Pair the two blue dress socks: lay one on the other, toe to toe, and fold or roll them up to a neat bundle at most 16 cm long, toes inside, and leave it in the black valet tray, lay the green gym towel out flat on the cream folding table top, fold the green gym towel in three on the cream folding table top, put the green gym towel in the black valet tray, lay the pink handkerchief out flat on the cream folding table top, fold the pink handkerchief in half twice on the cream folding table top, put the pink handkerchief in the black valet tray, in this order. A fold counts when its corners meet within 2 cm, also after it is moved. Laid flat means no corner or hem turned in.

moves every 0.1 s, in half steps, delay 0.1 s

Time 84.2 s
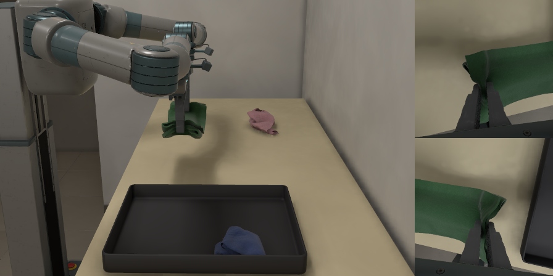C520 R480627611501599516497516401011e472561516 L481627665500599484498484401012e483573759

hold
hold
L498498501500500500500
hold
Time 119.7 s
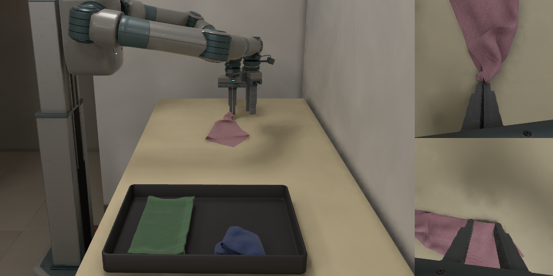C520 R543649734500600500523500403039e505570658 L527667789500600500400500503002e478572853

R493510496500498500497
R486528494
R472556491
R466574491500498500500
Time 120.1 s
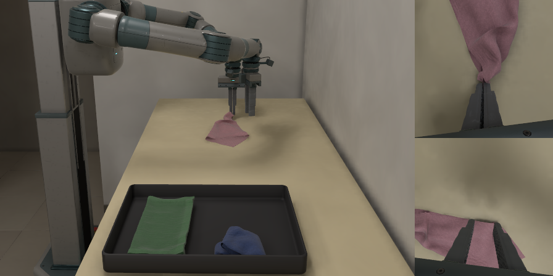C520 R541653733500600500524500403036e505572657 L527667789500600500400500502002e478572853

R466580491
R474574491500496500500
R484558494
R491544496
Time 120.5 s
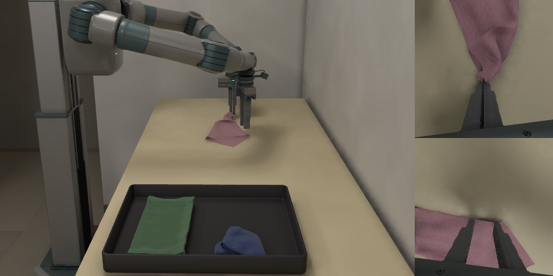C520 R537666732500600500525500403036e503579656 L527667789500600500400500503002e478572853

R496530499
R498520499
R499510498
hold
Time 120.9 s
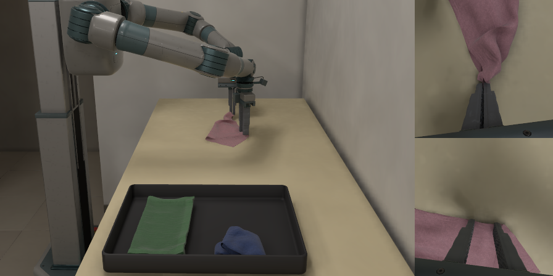C520 R536671732500600500526500403036e502582657 L527667789500600500400500502002e478572853

hold
hold
R498500499500500500492
hold
hold
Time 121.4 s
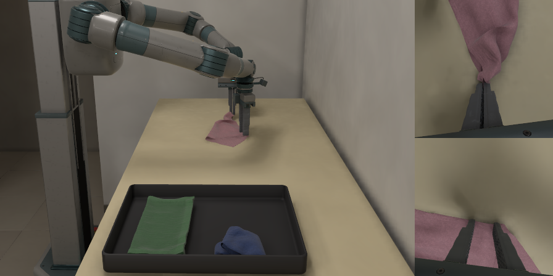C520 R536671732500600500526500403029e502582657 L527667789500600500400500502002e478572853

R498498499502500499492
hold
R498498499500500500492
hold
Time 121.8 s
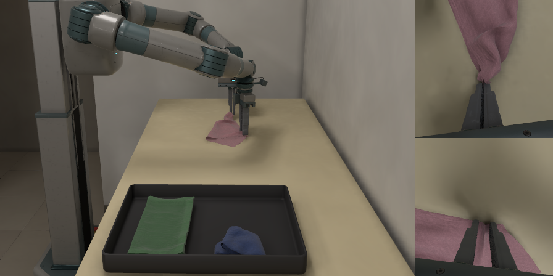C520 R536671732500600500526500403013e502582657 L527667789500600500400500503002e478572853

R498500499500500500495
hold
R499500498502500499497
hold
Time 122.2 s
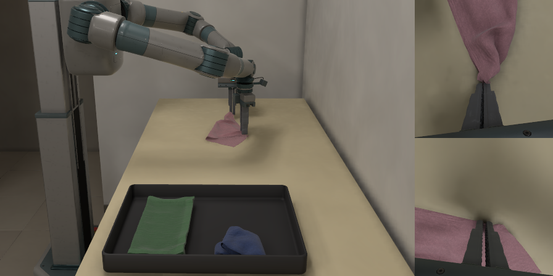C520 R536671732500600500526500403002e502582657 L527667789500600500400500503002e478572853

R498498499500500500504
hold
hold
hold
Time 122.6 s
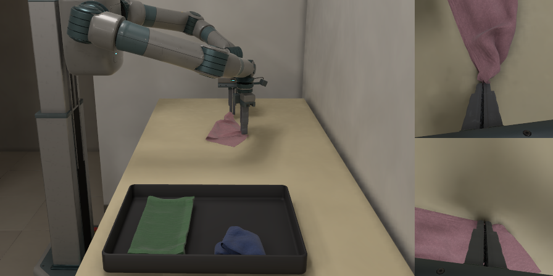C520 R536671732500600500526500403002e502582657 L527667789500600500400500503002e478572853

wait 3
R499498498
R499496498
R498492499
R496484499
R494474500
R490458503
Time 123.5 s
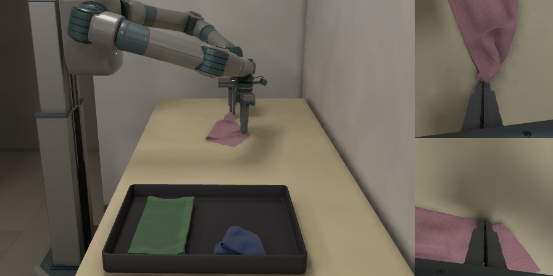C520 R536669732500600500526500403002e503581656 L527667789500600500400500503002e478572853

R487446506
R485440506
R485444504
R487454504
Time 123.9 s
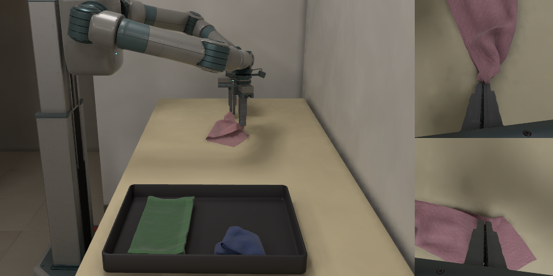C520 R534660733500600500526500403002e504576655 L527667789500600500400500503002e478572853

R488468503
R494482502
hold
R498496499
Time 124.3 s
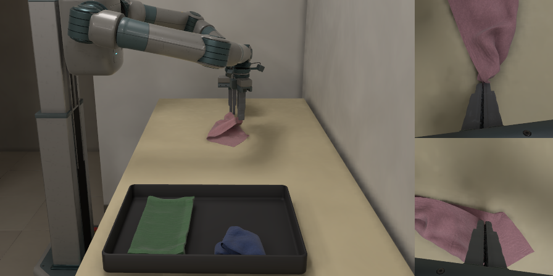C520 R533656734500600500526500403002e504574655 L527667789500600500400500502002e478572853

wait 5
L498496499
R494494495500502500500 L495488497500504500500
R489490491500504500500 L493476496500510500500
R481480485500508500500 L487452491500522500500
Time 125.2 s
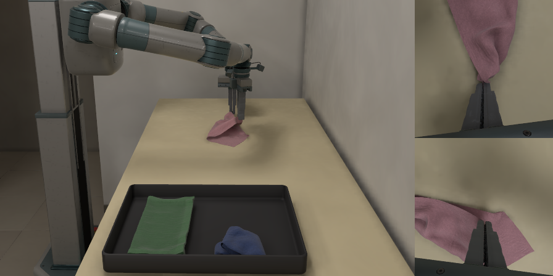C520 R533656733500600500525500403002e504574654 L526666788500600500400500505002e478571854

R471470477500512500500 L482432489500532500500
R459456468502516499500 L474410483500540500500
R450442463500516500500 L467398478500546500500e499446511
R442428457500516500500 L459392472500546500500e502444506
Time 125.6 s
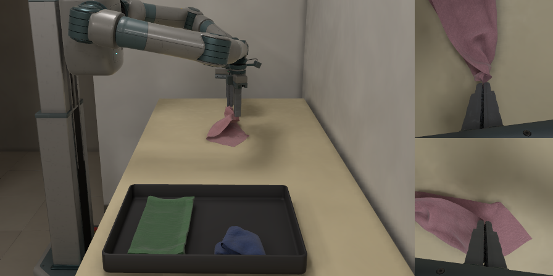C520 R527650729500600500517500401002e504570647 L523653786500600500403501526002e477565856

R436414452500516500500 L453390468501544502500e506442500
R431406447500514500500 L446392464501542502500
R426398446501514502500 L442392458501540502500
R424394445501514502500 L440392457501538502500
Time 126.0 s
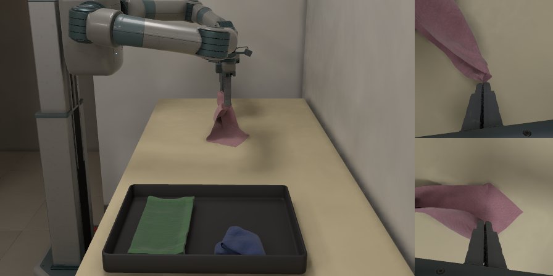C520 R516635721501600500508500400002e503562637 L514634781500600500413501549002e478555857

R424394445501514502500 L440394457501538502500
R421396444499512502500 L435398456501536502500
R419400442499510502500e482434445 L432400453500532500500e515444481
R414406440499508502500 L424408447500524500500e521442471
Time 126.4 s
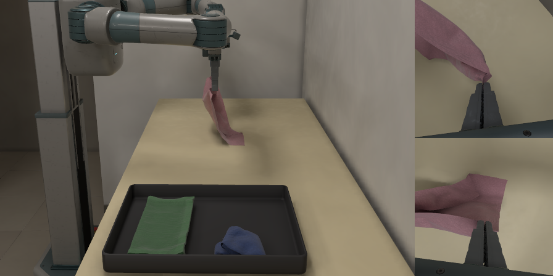C520 R503617712501600501501501400002e501552627 L504617773500600500426500567002e479546855

R411414436 L418414440501516502500
R403422432 L410422434501510502500
R403428430 L405428430
R403434430 L405434430
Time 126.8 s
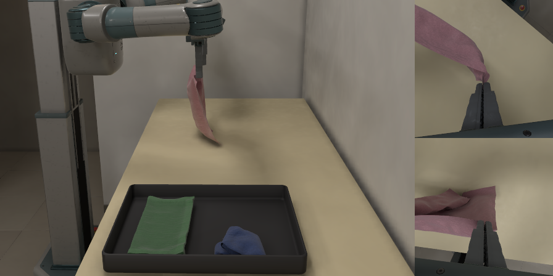C520 R490605702501600501498501400002e498544619 L492605765501600500431500572002e483538850

R408440433 L410440433
R429458443 L433458440
R460480455e473484456 L461480453e526472447
R508502471 L508504469e518500470
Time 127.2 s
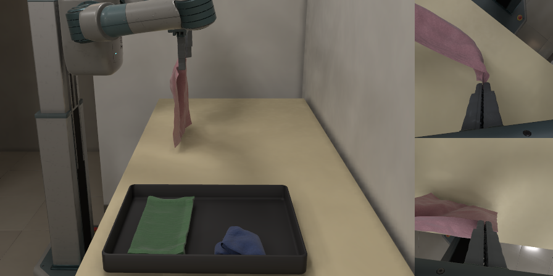C520 R476596691501600501498501400002e492537609 L478595754501600501431500573002e489529838

R549518484 L549518482e512520490
R581520493 L583522493e507532502
R601518496 L601520498e506532505
R610514497 L610516499e506530505
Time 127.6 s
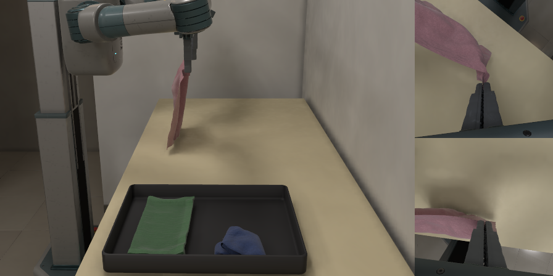C520 R487599688499600500499500400002e489540604 L489598750499600500431499572002e492531835

R612518497 L612516499e508526498
R612526497 L612526499
R610538497 L612538499
R610554497 L610556499
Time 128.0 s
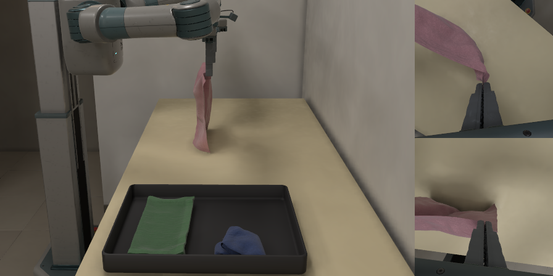C520 R504602688499600500498500400002e490543604 L505602750499600500431499572002e493534834

R612568497 L612568499
R610576497 L610578499
R610582497 L608582498e520550469
R606584498 L606584498e522548460
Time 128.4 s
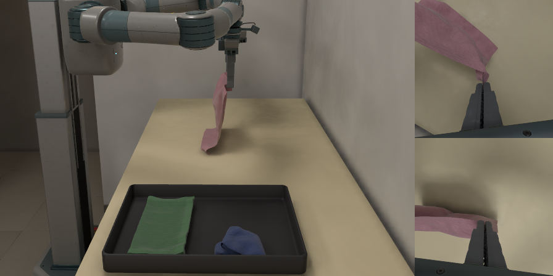C520 R525615687499600500499500400002e493553609 L527615750498600500431499572002e497545829

R602586500e520544540 L601586498
R594590500e518544541 L595590497
R589590499 L589592499
R581596499 L581596499
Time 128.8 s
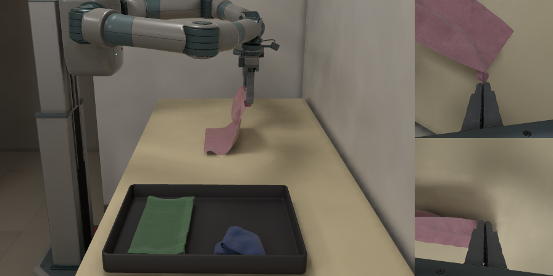C520 R542631687499600500499500400002e496560615 L544630749499600500431499572002e501552822

R579598500 L579600500
R577600500 L577600499
R577598500 L577600499
R575596499 L574598497
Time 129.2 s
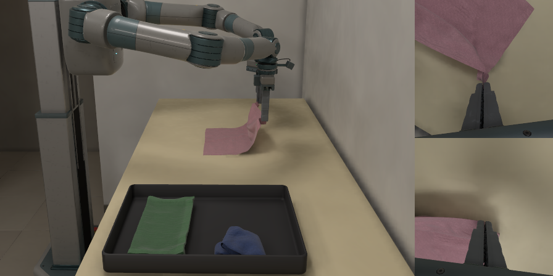C520 R556648686499600500498500400002e498569624 L557647749499600500431499572002e503563813

R571594500 L572594498
R566586504 L566584498
R560576506 L558574498
R548560509 L547556497
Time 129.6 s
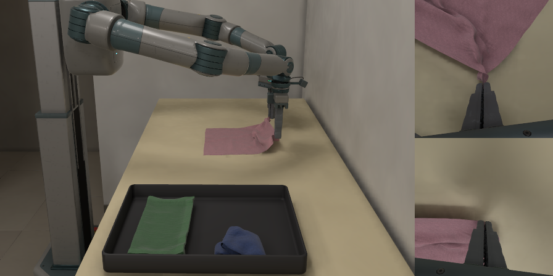C520 R567663686499600500498500400002e501577636 L569663749499600500431499572002e505573801

R537546512 L534540496
R525532516 L526524495
R517522516 L515514496
R510512512 L510506497
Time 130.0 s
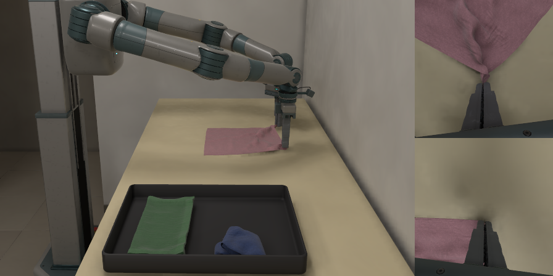C520 R573670688499600500499500400002e502581646 L575669749500600500431500572002e505578792

R507508508 L505502496
hold
hold
hold
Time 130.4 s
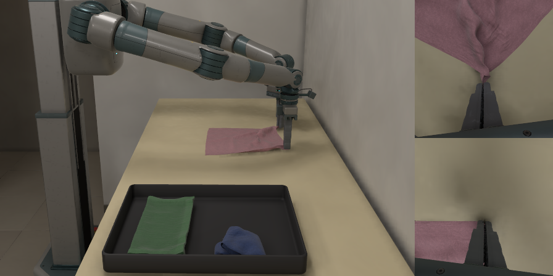C520 R574672689500600500499500400002e502582649 L576669748500600500431500572002e505578790

hold
hold
L497498503
hold
L495498504
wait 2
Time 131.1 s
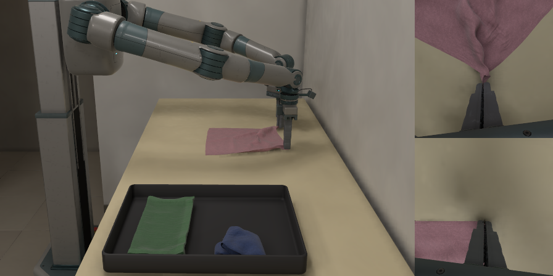C520 R574672689500600500499500400002e502582649 L576669748500600500431500572002e505578791

hold
hold
R499498496 L500496500
R500498494 L504496501
R504498486 L508494500
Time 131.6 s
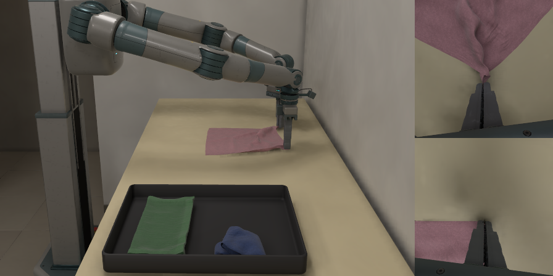C520 R575672689500600500499500400002e502582649 L576669749500600500431500572002e505578790

R509500481500502500500 L513492500
R508500479 L512492499
R506500484 L508492500
hold
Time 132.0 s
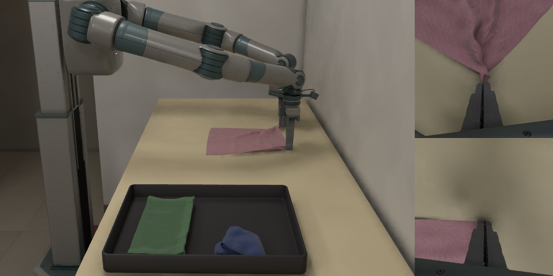C520 R576672686500600500498500400002e502581650 L579669748500600500431500572002e505578786

L500496500
R498500499
hold
hold
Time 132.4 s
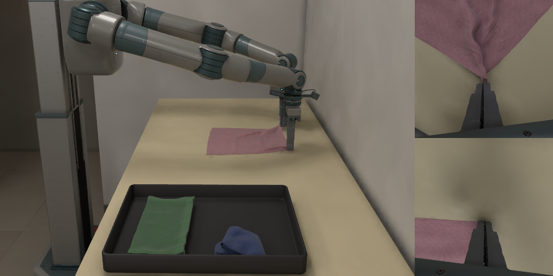C520 R577672686500600500498500400002e502581650 L579668748500600500431500572002e505578786

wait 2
R496500495500498500540 L496498501500500500540
R497500490500496500540 L496498501500500500540
R497500482500494500528 L497498503500500500540
R496500478499492498500
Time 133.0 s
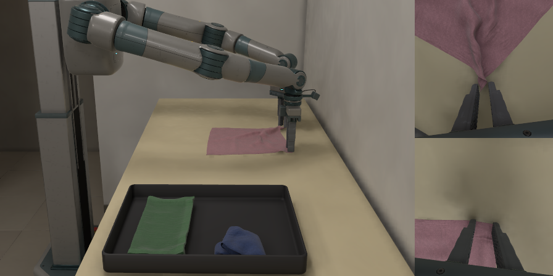C520 R577672685500600500499500400044e502581649 L579669749500600500431500572042e505578786

R497500474499492498500
R496500472500490500500 L495496504
R498500471500490500500
R499500473500486500500
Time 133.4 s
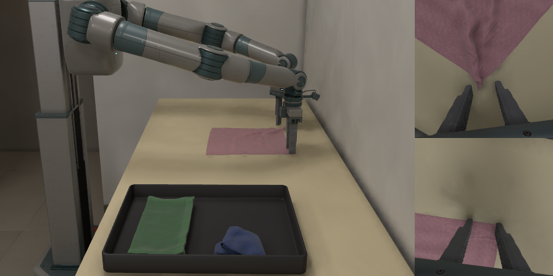C520 R577672681500600500504500400044e501581646 L579668749500600500431500572044e505578786

R501500481500480500500
R501498489500474500500 L496496501
R501488496500472500500 L496486501
R501474498500474500500 L496472501
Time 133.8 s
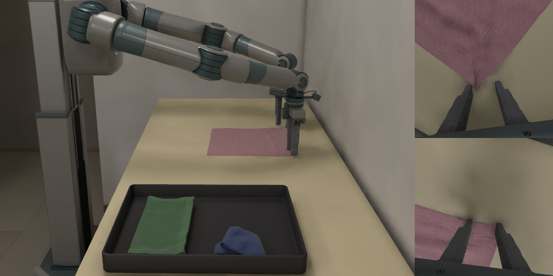C520 R578672678500600500516500401044e501581645 L579668749500600500431500572044e505578787

R500452500 L496452501e506470507
R496434499500494500500 L494434502500498500500
R485426498500514500500 L486428502500492500500
R471426494500534500500 L471428500500484500500
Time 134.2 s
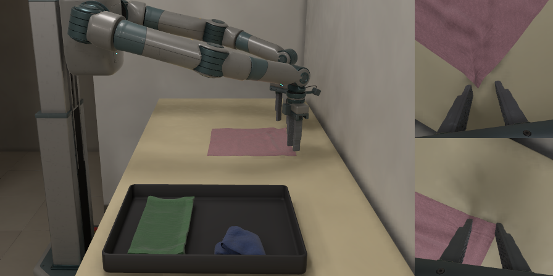C520 R578666678500600500525500403044e502578643 L579662749500600500431500572044e506574790

R456432492500556500500 L455436503500476500500
R443436490500574500500 L444438502500470500500
R436438487500584500500 L438444501498464501500
R433438486500590500500 L435442500498462501500
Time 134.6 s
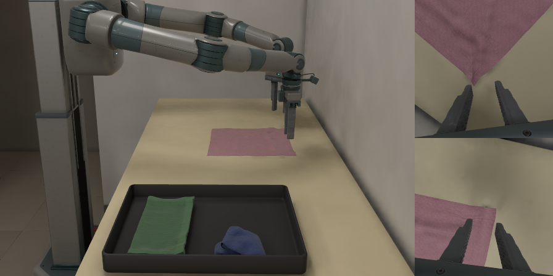C520 R571653676501600500492500400044e500570628 L572650749500600500421500561044e505565803

R432438487501590502500 L435444500499462502500e491468548
R432438487501592502500 L434444502501462502500e493464542
R434438488502592501500 L436446502501462502500
R433440486502592501500 L434446502501462502500
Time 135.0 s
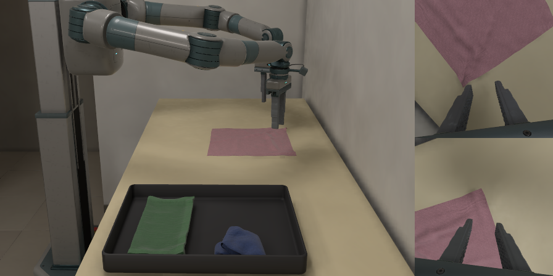C520 R560642674501600500442500418044e495566616 L561641749501600500409500542044e504559813

R433438486501590502500 L435444500499462502500
R433438486501590502500 L436444502501462502500
R434440488501590502500 L436444502500462500500
R436444489501586502500 L438448503500464500500
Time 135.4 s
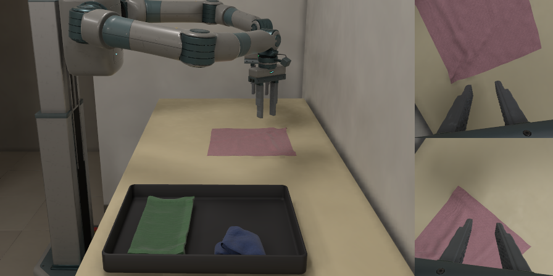C520 R549632671501600500409501459044e491562607 L551631750500600500402500521044e501554820

R447452490501572502500 L449456502500470500500
R460462493500552500500 L461468501499478502500
R476480497500530500500 L477482500499486502500
hold
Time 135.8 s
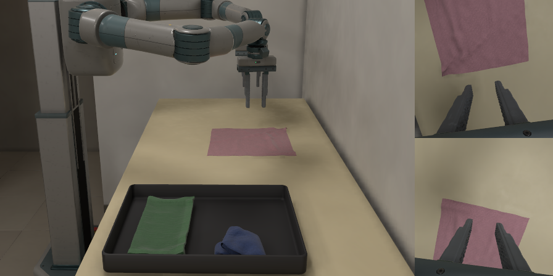C520 R541625670501600500400501498044e488560602 L543625750501600500400501504044e500551824

hold
R498498501
hold
hold
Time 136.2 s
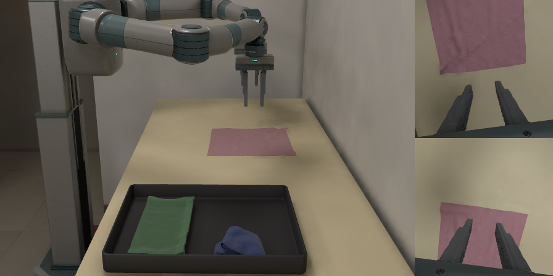C520 R540624669501600500400501502044e488560602 L542624750500600500400500502044e500551824

hold
R497498503
hold
hold
R499498502
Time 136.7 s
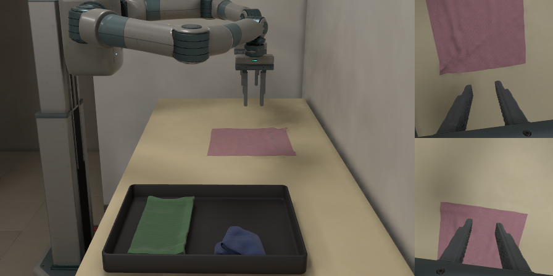C520 R540624670501600500400501502044e488560602 L542624750500600500400500502044e500551824

hold
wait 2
R496512501 L498512499
R497530503 L499530498e507512488
R497562505 L501562496
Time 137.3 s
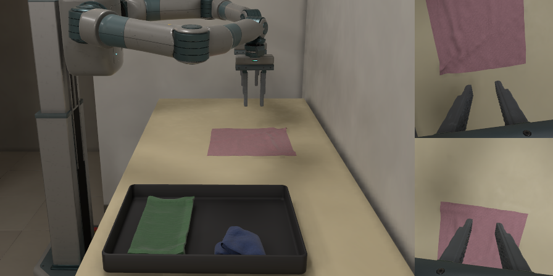C520 R540626670501600500400501502044e488561602 L542626749500600500400500502044e500552824

R498590507 L504590493
R498612509 L504614491
R498624509500502500500 L505624488
R498626509 L505626488502500499500
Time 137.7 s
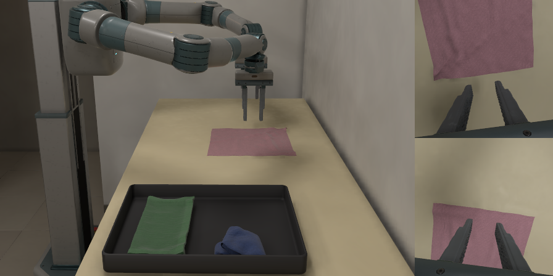C520 R541643671500600500400500502044e488570604 L543643748499600500400500502044e501561821

R496624509 L503624489e504570463
R496610507500500500500 L504610491e501564466
R498594507 L502594493e499552473
R497572505 L499574498
